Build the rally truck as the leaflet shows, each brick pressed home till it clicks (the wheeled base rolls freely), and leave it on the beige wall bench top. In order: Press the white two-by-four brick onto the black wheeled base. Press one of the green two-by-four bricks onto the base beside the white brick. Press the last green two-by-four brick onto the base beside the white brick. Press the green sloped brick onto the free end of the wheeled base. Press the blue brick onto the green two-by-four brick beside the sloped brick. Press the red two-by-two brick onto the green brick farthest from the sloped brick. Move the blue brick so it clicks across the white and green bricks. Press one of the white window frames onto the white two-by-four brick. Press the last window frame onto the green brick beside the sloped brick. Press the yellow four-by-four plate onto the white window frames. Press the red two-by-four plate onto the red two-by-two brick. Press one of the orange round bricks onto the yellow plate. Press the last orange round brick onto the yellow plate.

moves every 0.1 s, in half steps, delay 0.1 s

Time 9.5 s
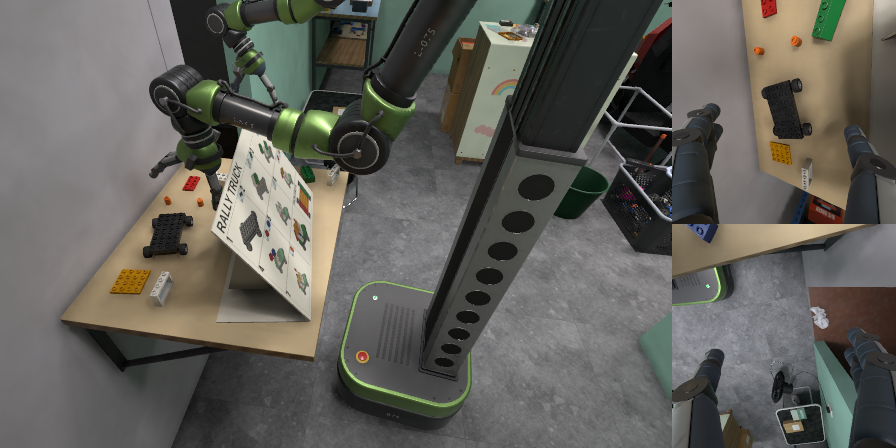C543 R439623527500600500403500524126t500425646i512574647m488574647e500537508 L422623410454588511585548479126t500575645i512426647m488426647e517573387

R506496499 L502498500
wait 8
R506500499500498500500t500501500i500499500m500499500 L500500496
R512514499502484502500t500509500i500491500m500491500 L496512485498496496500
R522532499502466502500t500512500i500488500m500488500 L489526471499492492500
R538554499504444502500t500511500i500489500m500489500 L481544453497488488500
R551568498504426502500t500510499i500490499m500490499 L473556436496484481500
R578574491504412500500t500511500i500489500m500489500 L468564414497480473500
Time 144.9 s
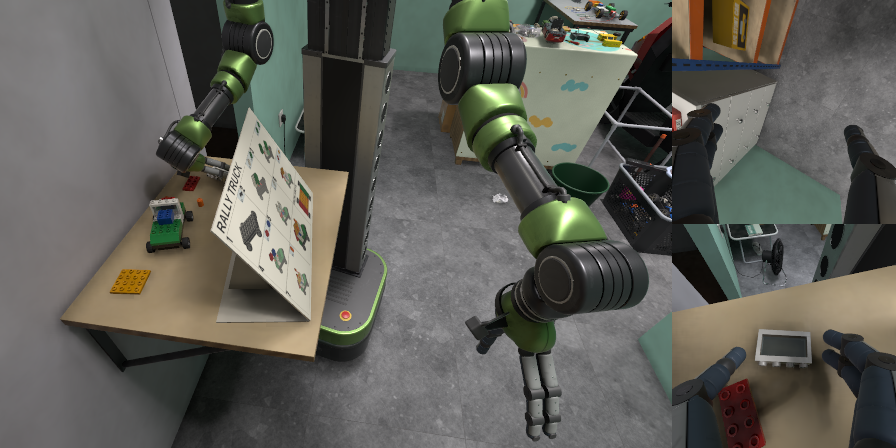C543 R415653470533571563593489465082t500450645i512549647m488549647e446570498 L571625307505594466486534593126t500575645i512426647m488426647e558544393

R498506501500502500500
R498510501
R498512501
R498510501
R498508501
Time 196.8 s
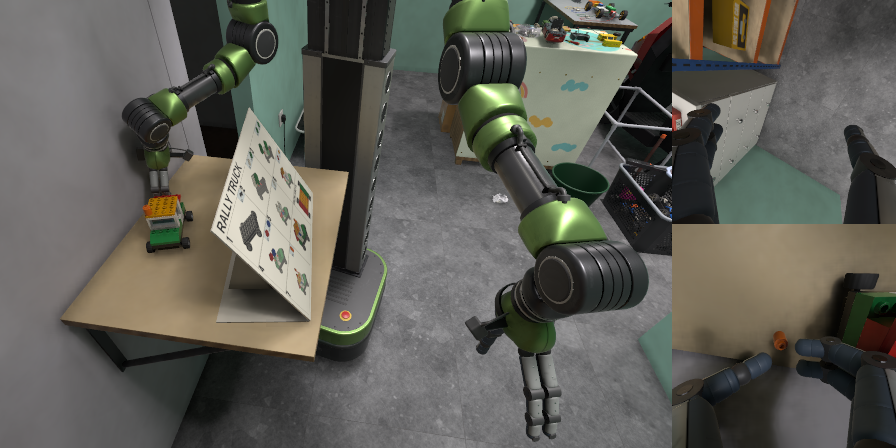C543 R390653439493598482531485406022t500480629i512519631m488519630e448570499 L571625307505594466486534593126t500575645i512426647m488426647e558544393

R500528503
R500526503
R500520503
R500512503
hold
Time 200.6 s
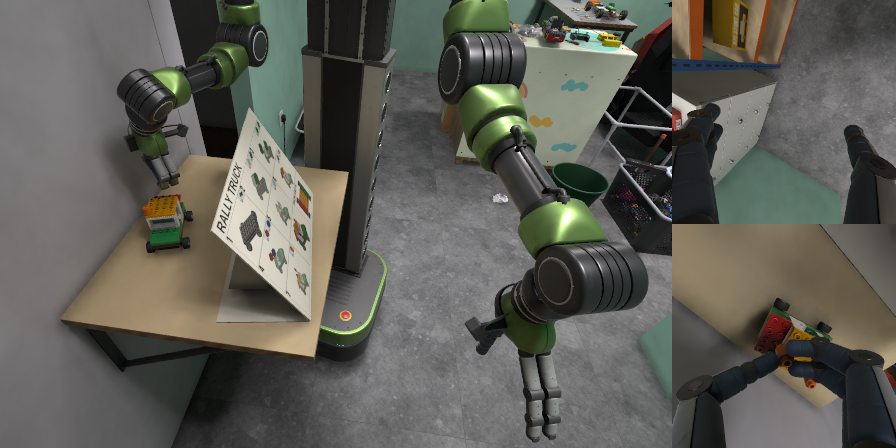C543 R405627417504600492575492434006t500487629i512510631m488510631e444570493 L571626307505594466486534593126t500575645i512426647m488426647e558544393

R532516431482472491500
R519522457487482493500
R509524480
R503518495
hold
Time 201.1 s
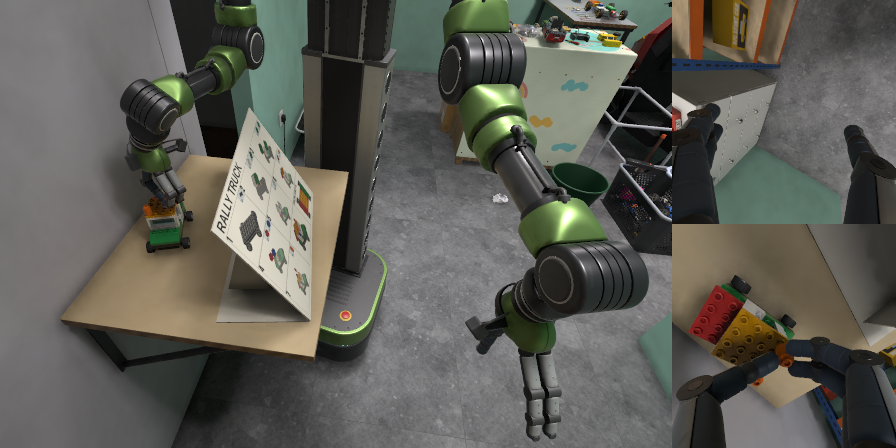C543 R411631404511598483584482448006t500487629i512510631m488510631e442570488 L571625307505594466486534593126t500575645i512426647m488426647e558545393

hold
hold
hold
R497502503
R495504504501500502500
R498506504
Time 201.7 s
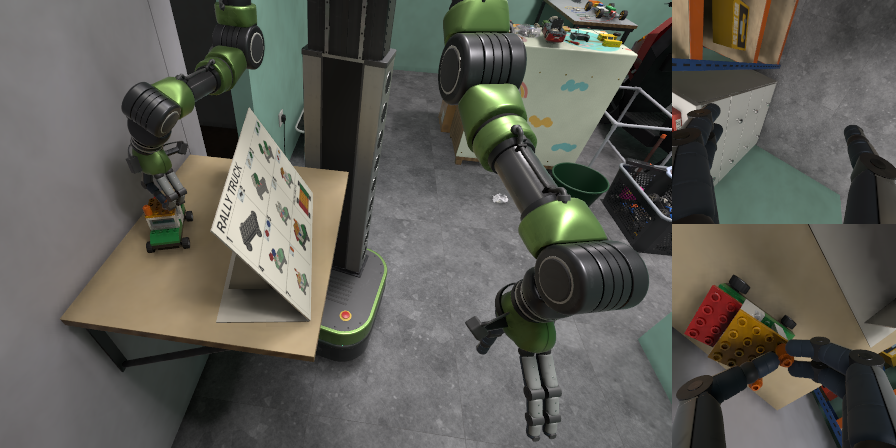C543 R410632405511598483584482448006t500487629i512510631m488510631e442570488 L571625307505594466486534593126t500575645i512426647m488426647e558544393

R498506504
R500506503
R500508503
R500510503502500499500
R500512503
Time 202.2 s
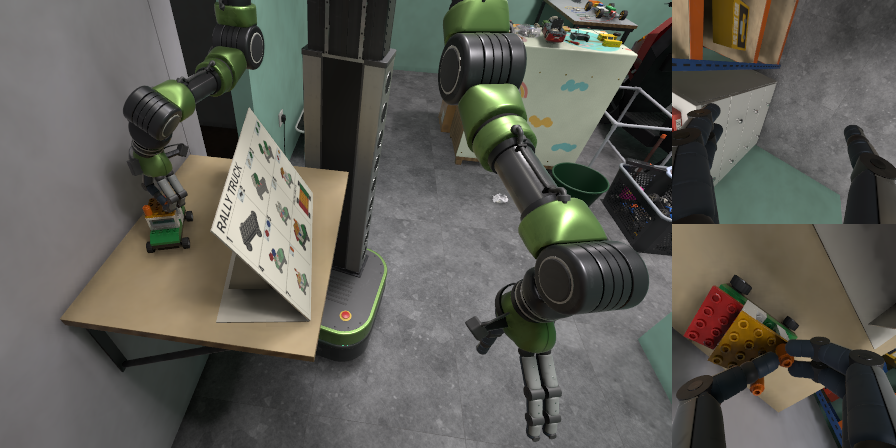C543 R410633405511598484584482448006t500487629i512510631m488510630e442570488 L571625307505594466486534593126t500575645i512426647m488426647e558544393

hold
R501508504
hold
hold
hold
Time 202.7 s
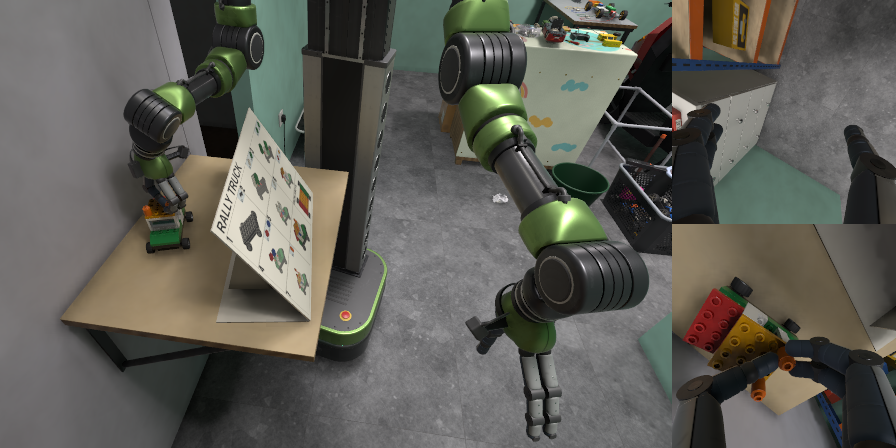C543 R411635405511598484584482448006t500487629i512510631m488510631e442570488 L571625307505594466486534593126t500575645i512426647m488426647e558544393

hold
hold
hold
hold
hold
hold
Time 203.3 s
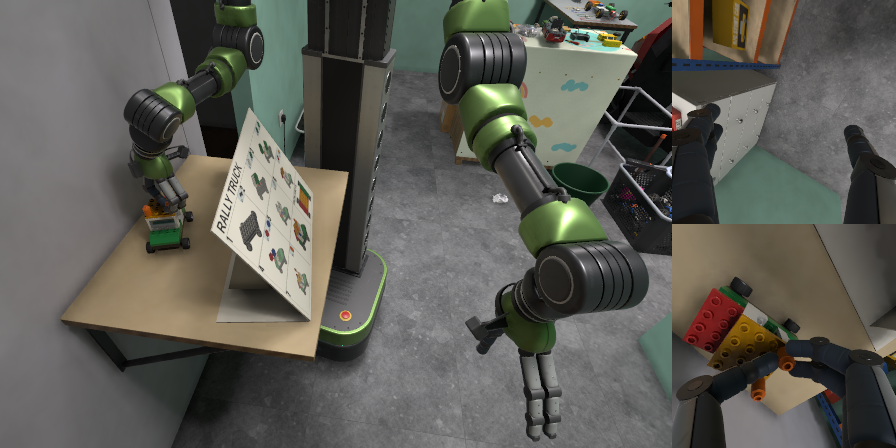C543 R411635405511598484584482448006t500487629i512510631m488510631e442570488 L571625307505594466486534593126t500575645i512426647m488426647e558544393

hold
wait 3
R498498501
R498494501
R498488501
R498484501t500501500i500497498m500497498
